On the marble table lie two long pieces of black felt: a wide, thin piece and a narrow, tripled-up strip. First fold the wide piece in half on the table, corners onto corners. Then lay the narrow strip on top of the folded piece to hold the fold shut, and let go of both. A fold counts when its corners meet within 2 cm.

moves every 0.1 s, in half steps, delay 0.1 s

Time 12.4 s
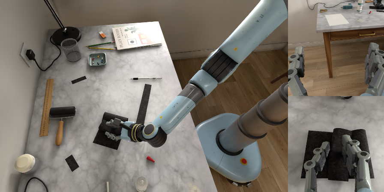C557 R471677318424558531525481595033e568613350 L672648213402520498499505600104e762609281

hold
hold
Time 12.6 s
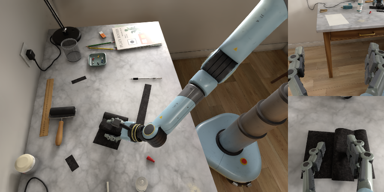C557 R471677318424558531525481595043e568612350 L672648213402520498499505600104e762609281

hold
R497490492
R494476484
R491450475
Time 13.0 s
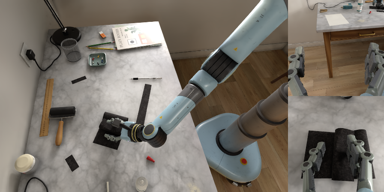C557 R471677318424558531525481595043e568612349 L672648213402520498499505600104e762609281

R493434469498500502500
R502426456488502505500
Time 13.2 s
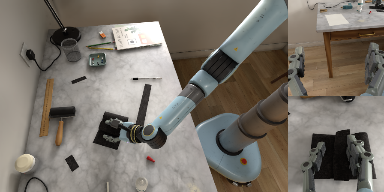C557 R470673315424558531525481595043e568612349 L672648213402520498499505600104e762609281

R509434447479502508500
R513456450475502509500
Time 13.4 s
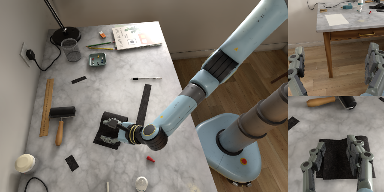C557 R470665311424557530526485595043e568612348 L672648213402520498499505600104e762609281

R513478465479504508500
R508492481486502505500
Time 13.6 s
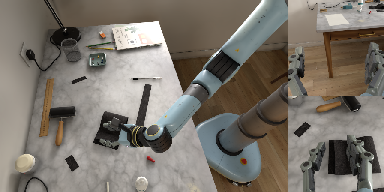C557 R471660306422558525527494596043e569613348 L672648213402520498499505600104e762609281

hold
R500500500
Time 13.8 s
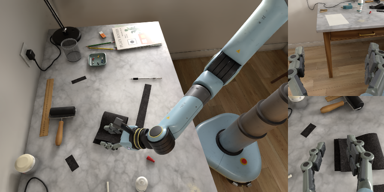C557 R472659303421557523528500596043e570613348 L672648213402520498499505600104e762609281

hold
R501500506
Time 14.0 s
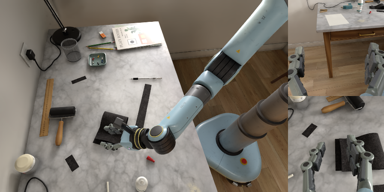C557 R472659303421557522528500596043e571613348 L672648213402520498499505600104e762609281

R501500528506496497500
R501504556512492497500
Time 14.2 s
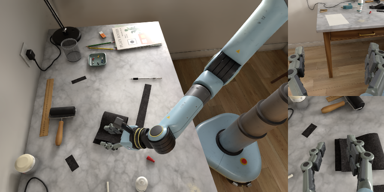C557 R472659304421557522527500596043e571613348 L672648213402520498499505600104e762609281

R502514584518488494500
R504526598522486494500
